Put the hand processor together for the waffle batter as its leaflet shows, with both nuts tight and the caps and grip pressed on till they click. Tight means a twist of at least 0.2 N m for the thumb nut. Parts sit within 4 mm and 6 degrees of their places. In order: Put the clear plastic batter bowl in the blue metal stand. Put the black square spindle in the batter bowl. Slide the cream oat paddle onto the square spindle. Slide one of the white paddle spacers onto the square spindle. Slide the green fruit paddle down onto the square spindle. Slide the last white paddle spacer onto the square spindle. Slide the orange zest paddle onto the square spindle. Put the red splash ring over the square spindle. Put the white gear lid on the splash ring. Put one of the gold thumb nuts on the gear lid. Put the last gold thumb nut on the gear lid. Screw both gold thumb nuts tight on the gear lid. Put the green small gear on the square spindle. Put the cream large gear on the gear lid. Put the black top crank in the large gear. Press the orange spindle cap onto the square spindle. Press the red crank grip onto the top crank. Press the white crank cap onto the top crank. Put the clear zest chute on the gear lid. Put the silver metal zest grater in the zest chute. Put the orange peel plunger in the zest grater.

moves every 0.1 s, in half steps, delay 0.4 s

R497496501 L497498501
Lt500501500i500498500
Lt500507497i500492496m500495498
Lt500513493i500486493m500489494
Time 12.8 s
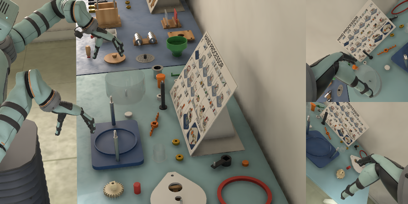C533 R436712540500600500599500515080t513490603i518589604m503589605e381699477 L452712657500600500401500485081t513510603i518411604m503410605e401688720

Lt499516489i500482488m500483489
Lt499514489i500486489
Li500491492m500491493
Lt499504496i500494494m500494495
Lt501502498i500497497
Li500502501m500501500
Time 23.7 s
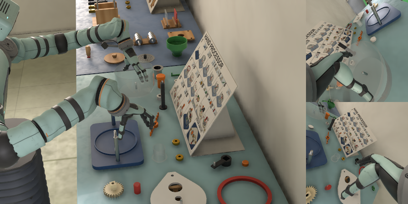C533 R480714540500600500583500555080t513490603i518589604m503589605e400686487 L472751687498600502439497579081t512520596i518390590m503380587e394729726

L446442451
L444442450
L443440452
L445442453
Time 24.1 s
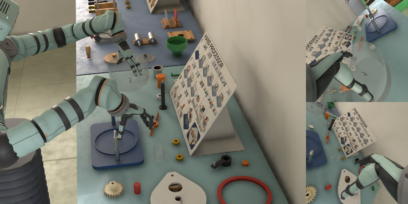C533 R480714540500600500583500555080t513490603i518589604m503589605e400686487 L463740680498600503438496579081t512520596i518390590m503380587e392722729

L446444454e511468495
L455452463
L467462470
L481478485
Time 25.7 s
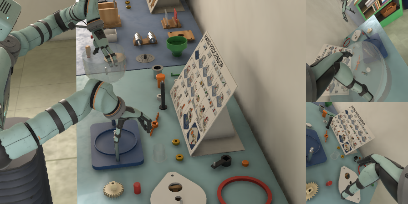C533 R477714534500600500588500548080t513490603i518589604m503589605e393686488 L450719657498600503445496583081t512520596i518390590m503380587e408709731

B523529435
L496496499 B520526442
B517521452
B512516466
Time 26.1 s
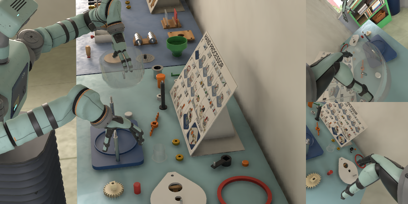C533 R469714521500600500596500529080t513490603i518589604m503589605e376686493 L468719648498600503463496593081t512520596i518390590m503380587e442708727

B507509481
hold
hold
hold
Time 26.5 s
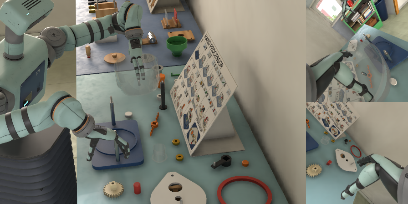C533 R460714511500600500599500513080t513490603i518589604m503589605e365686499 L480719636499600504479496598081t512520596i518390590m503380587e465708720

hold
hold
hold
hold
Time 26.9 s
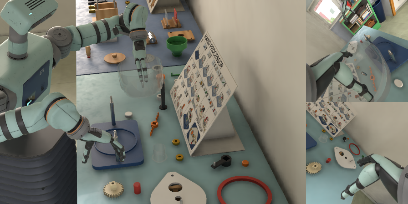C533 R458714510500600500599500511080t513490603i518589604m503589605e364686499 L481719634499600504481496598081t512520596i518390590m503380587e467708719

hold
L493474496
L487452487
L475446466
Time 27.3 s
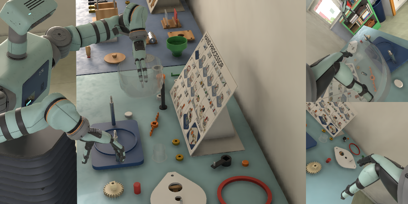C533 R459714510500600500599500511080t513490603i518589604m503589605e364686499 L481719635499600504481496598081t512520596i518390590m503380587e467708719

L459450446
L451462433500502500500
L447478428498506499500
L446490427498514499500
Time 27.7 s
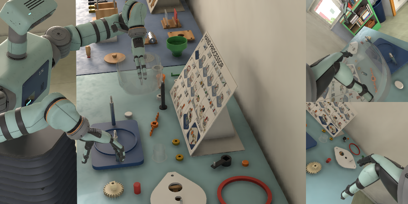C533 R459714510500600500599500511080t513490603i518589604m503589605e364686499 L479713632499600504481496598081t512520596i518390590m503380587e469703715

L446500430499522502500e520510417
L448514431499530502500e517526417
L453528437498534499500
L468534459498530499500
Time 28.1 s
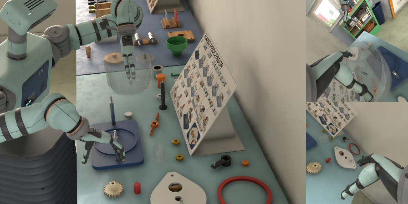C533 R459714510500600500599500511080t513490603i518589604m503589605e364686499 L469707617500600504484496599081t512520596i518390590m503380587e474696700

L482534480497520501500
L491520496497510501500
hold
hold
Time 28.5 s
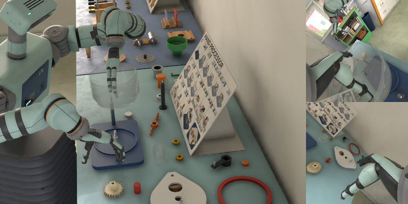C533 R459714510500600500599500511080t513490603i518589604m503589605e364686499 L459712602501600505507495600081t512520596i518390590m503380587e476702684

L499496502
hold
hold
hold
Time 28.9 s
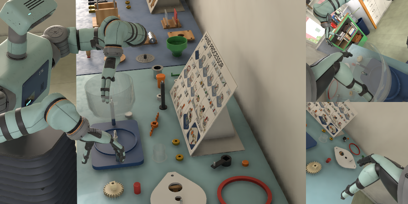C533 R459714510500600500599500511080t513490603i518589604m503589605e364686499 L457716600501600504514496599081t512520596i518390590m503380587e477705684

L499496504
hold
hold
L499510504501500503500
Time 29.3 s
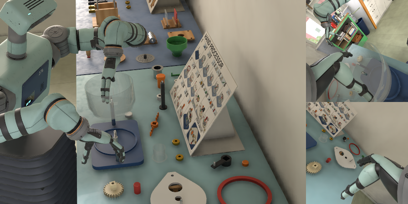C533 R459714510500600500599500511080t513490603i518589604m503589605e364686499 L457716600501600504514496599081t512520596i518390590m503380587e477705683

L499526504504500505500
L499538504503500507500
L499548504503500507500
L499552504e498552503
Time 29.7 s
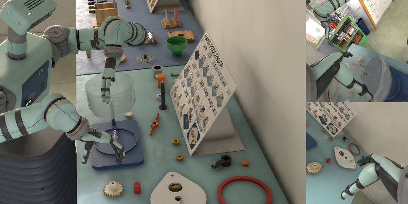C533 R459714510500600500599500511080t513490603i518589604m503589605e364686499 L458716600500600504514496599081t512520596i518390590m503380587e477706684

L499554502
L499556502
L498554503
L498550503
